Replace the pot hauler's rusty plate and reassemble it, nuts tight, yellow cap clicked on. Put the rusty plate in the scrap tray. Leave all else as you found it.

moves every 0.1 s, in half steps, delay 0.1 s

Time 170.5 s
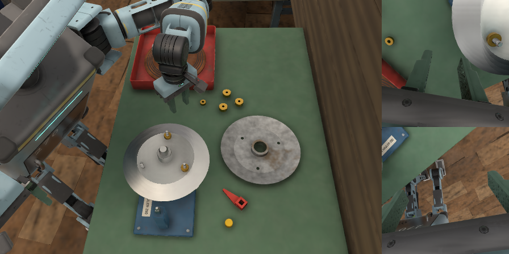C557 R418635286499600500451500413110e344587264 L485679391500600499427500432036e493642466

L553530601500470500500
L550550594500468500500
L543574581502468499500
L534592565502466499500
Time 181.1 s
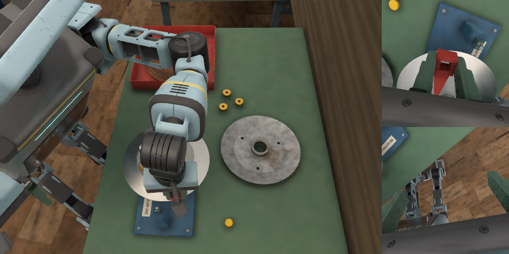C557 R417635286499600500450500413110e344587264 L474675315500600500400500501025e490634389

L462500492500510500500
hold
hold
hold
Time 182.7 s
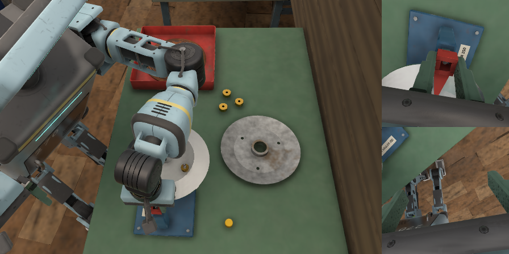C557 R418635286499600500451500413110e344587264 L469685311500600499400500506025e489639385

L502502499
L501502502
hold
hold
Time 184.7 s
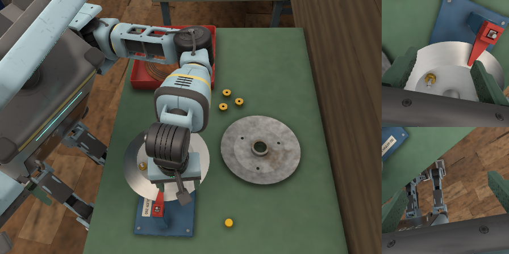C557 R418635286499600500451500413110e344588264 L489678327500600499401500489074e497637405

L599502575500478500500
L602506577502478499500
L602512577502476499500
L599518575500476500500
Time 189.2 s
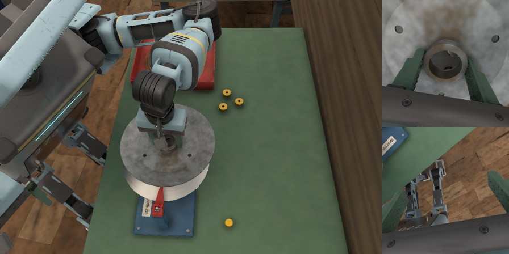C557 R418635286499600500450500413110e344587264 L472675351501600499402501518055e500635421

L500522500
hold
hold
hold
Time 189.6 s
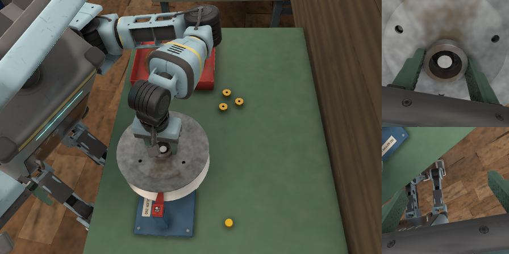C557 R418636286499600500451500413110e344587264 L471680351500600499402500519055e500638421

L498490501
hold
L500492500
L501494502499500498500
L502496501
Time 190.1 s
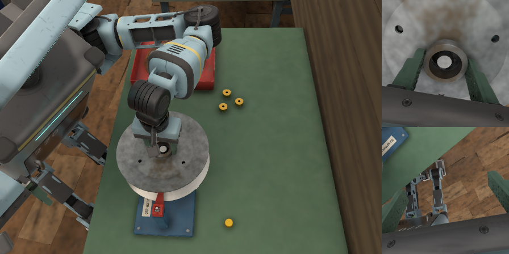C557 R418636286499600500450500413110e344587264 L471681351500600499402500519055e500638421

L500498500
L500498500
L502496501
L501494502
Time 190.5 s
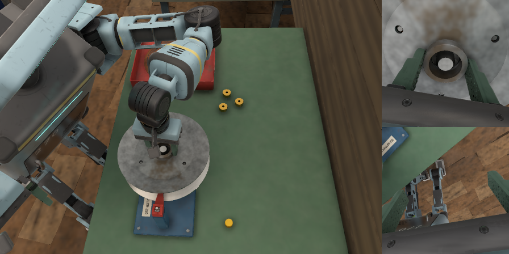C557 R418636286499600500450500413110e344587264 L472682351500600499402500519055e501639422

L497494503
L495494504
L494496500
L497496497
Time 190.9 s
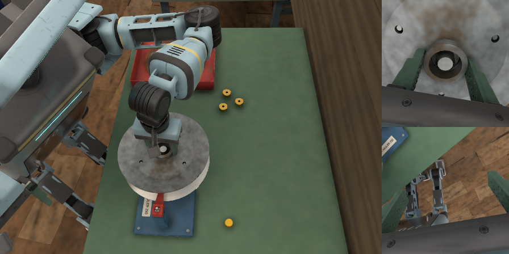C557 R418636286499600500451500413110e344587264 L471683351501600499402501519055e501639422

L499492496
L501490496
L500492500
hold
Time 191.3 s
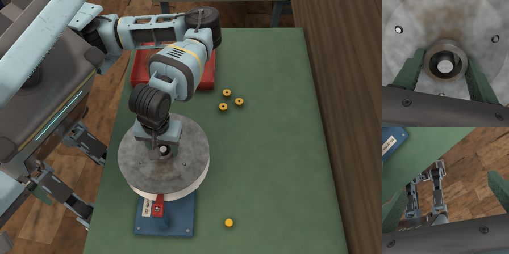C557 R418635286499600500451500413110e344587264 L472683351500600499402501519055e501639421

hold
L498490501
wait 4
L498488501
hold
hold
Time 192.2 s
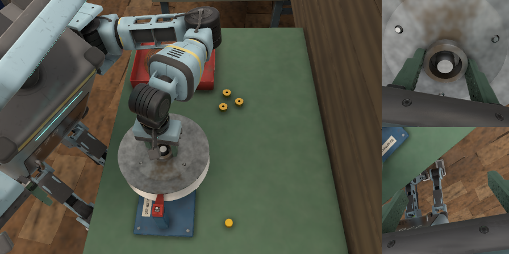C557 R418636286499600500451500413110e344587264 L471683351500600499402501519055e501639421

L498490501
hold
L498492501
L498506501
L498518501
L498512501
L498506501500500500515
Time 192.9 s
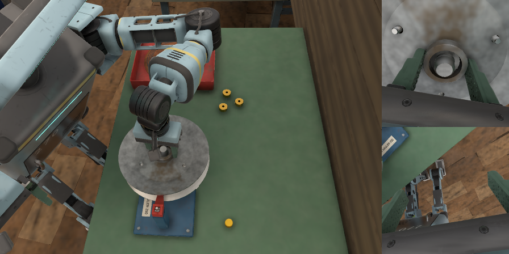C557 R418636286499600500450500413110e344587264 L471687351500600499402501519055e501641421

hold
hold
hold
L500498500
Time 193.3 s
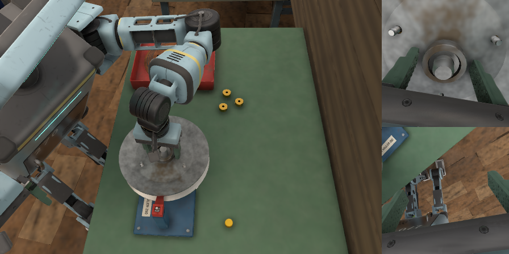C557 R417636286499600500450500413110e344587264 L471687351501600499402501519070e501642421

L500482500
L500466500
L500456500
L506454505500498500473
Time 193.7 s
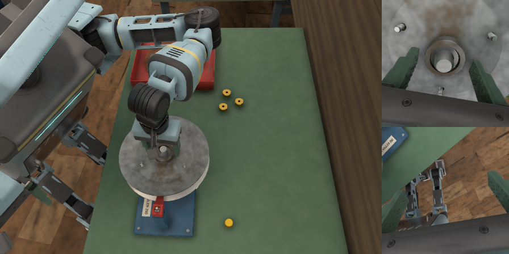C557 R417636286499600500451500413110e344587264 L471681351501600499402501519070e501639421

L530464531500492500500
L558476562501484502500e500488577
L576486582501480502500
L582492589502480499500
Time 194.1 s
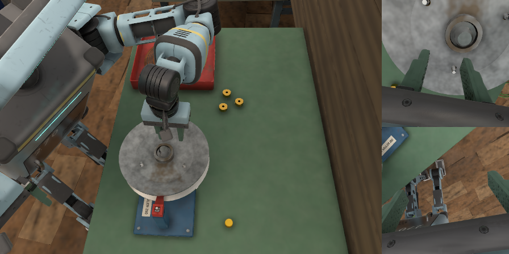C557 R418636286499600500451500413110e344587264 L482675362500600499400500508043e500636436

L583498590502480499500
L583500590500480500500
L585502590500480500500
L585504590502480499500
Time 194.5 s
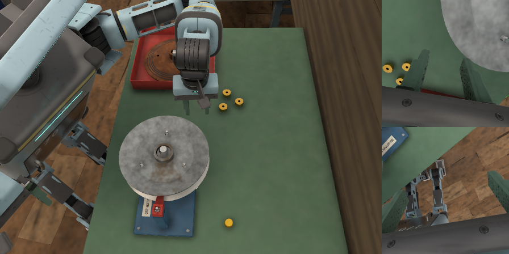C557 R417635286499600500450500413110e344587264 L500675382500600499400500493043e496640457

L584510588502478499500e473510570
L582520589502478499500e470510567
L579536585501476498500e471516556
L574552581500474500500e474522547
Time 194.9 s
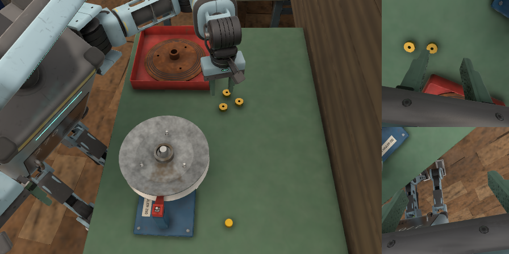C557 R417635286499600500450500413110e344587264 L517679402500600500403500476043e490643471

L564572571500474500500e478524538
L554590557501474498500
L539602541501474498500
L525608528500476500500
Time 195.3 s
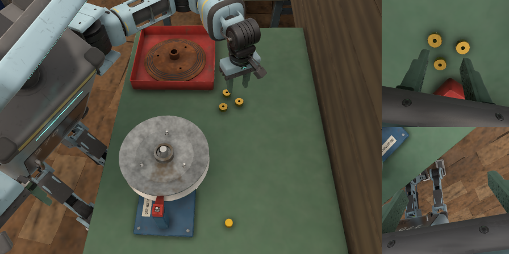C557 R418635286499600500451500413110e344587264 L529698415500600500409500458043e486649478

L511596516500482500500
L504572505499488498500
L500538500499494498500
hold
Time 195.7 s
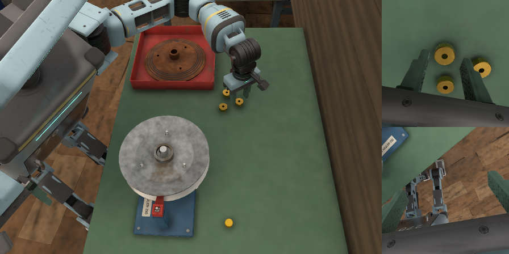C557 R418635286499600500451500413110e344587264 L531714417500600500414500449043e485654478

hold
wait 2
L502500499
hold
hold
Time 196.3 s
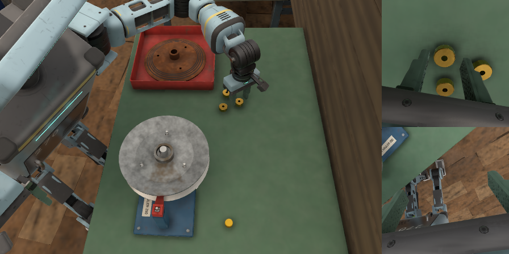C557 R418635286499600500451500413110e344587264 L531714417500600500414500449043e485654478

hold
L500514500
L501528502
L501522502
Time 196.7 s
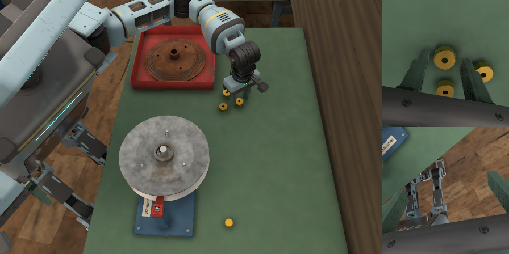C557 R417635286499600500450500413110e344587264 L531717417500600500414500449043e485654478

L500508500500500500460
L502500499500500500460
L500500500500500500465
hold
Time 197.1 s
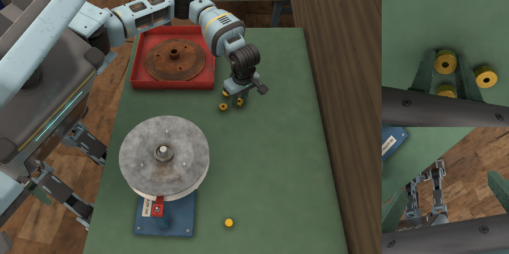C557 R417635286499600500451500413110e344587264 L531718417500600500414500449027e485655478

L500498500
L500486500
L500468500500496500500
L497434497500478500500e502476499
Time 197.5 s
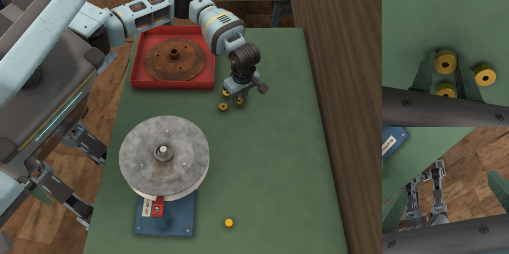C557 R418635286499600500450500413110e344587264 L531714417500600500415500448027e485654478

L491406492500458500500
L480390481500442500500
L464390469500432500500
L447402453500428500500
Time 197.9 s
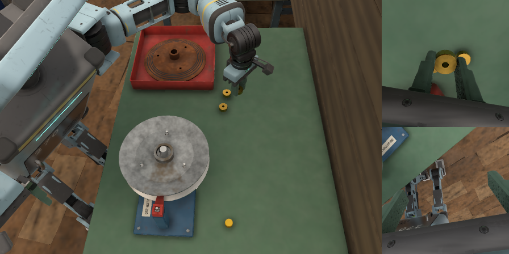C557 R418635286499600500450500413110e344587264 L527692413501600500442500419027e486648478

L431418443500426500500
L420438434501428502500e520472469
L412454428499432502500e522474462
L407470423501436502500e525478449
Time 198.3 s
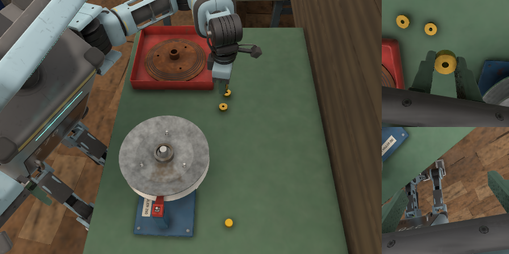C557 R417635286499600500451500413110e344587264 L510678399501600499491499400027e490642471

L404482422501438502500e528480440
L404490420498442501500e527476434
L404496420498444501500
L404498420499444502500
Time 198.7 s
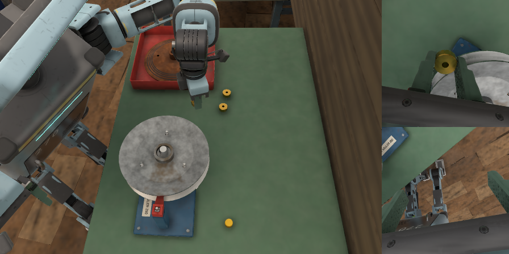C557 R418636286499600500450500413110e344588264 L489675382501600500534499406027e496637456

L407498423499448502500
L421500436498456501500
L440500453500466500500
L469500474
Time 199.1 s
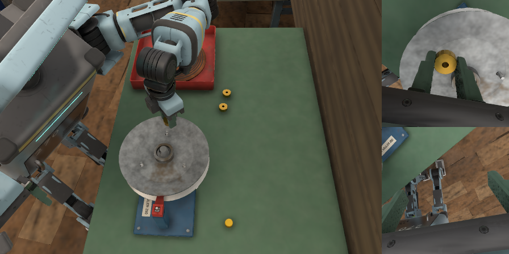C557 R417635286499600500450500413110e344588264 L472675368501600500563499422027e499633439

L491500490499494502500
hold
L501500502500500500500
L501502502
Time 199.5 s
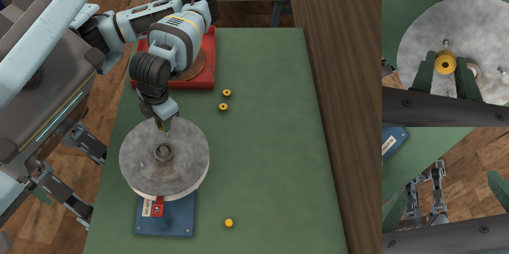C557 R418635286499600500451500413110e344588264 L471675367500600499565500424027e499632437

L505520503
L510538507e502516514
L508546506e501516512
L503540503e502516508
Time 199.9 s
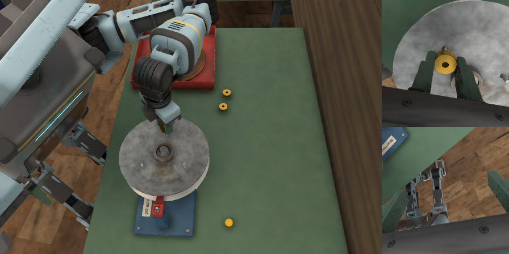C557 R418635286499600500450500413110e344587264 L473682368500600499565500424027e500635439

L498524501
L500508500
hold
hold
L500504500500546500500
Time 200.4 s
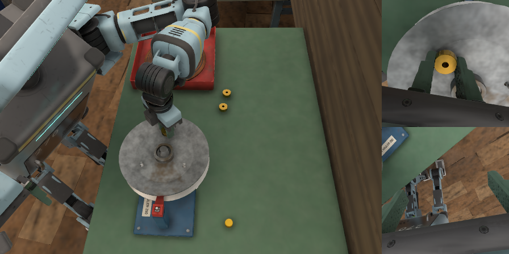C557 R417635286499600500450500413110e344588264 L473684368500600499565499424027e500637440

L500504500500594500500
L500504500500612500500
L500504500500614500500e502512501
L500504500499614498500
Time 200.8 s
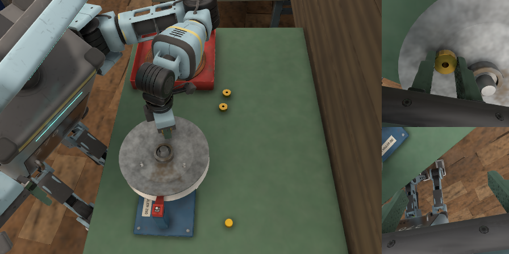C557 R417635286499600500451500413110e344587264 L473685368500600499506499400027e500639439

L500504500499614498500
L500504500498614501500
L500504500498614501500
L500504500498614499500e500510500
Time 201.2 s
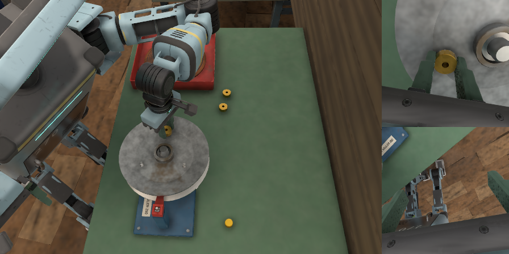C557 R417636286499600500450500413110e344587264 L473685368500600500429499429027e501643438

L500502500498614501500
L500502500498614501500
L500502500498614501500
L500502500498614501500e500510500
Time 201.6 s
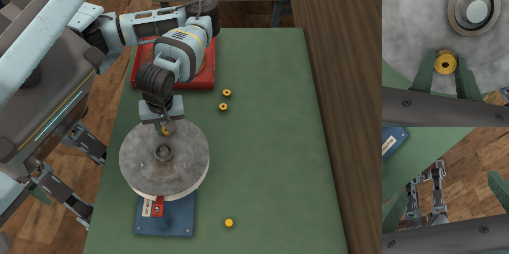C557 R417635286499600500450500413110e344587264 L473685368500600500400500506027e501645438

L500502500498614501500
L500502500498614501500
L500502500498614501500
L500502500498614501500e500510500
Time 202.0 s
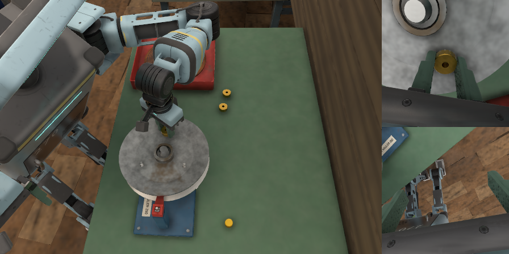C557 R417635286499600500450500413110e344587264 L473685368500600500438500579027e501647437

L500502500498614501500
L500502500498614501500
L500502500498616501500e500512500
L500502500498614501500
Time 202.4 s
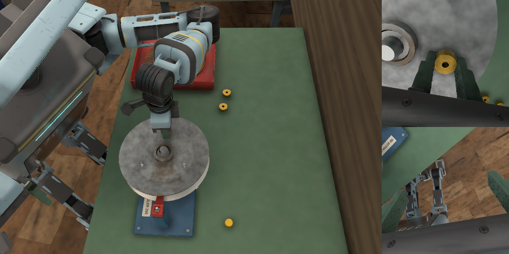C557 R417635286499600500450500413110e344587264 L473685368500600500518500598027e501649436

L500502500498614501500
L500502500498614501500e499508502
L500502500498614501500
L500502500500614500500
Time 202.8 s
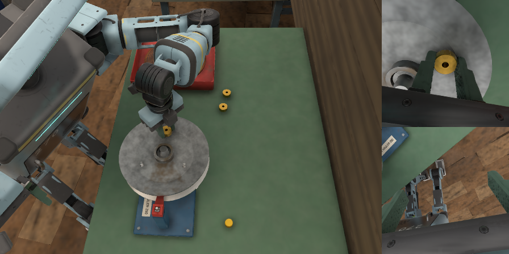C557 R417635286499600500451500413110e344587264 L473685368500600500586500551027e501651436

L500502500500606500500
L500502500498566501500
L500502500500524500500
hold
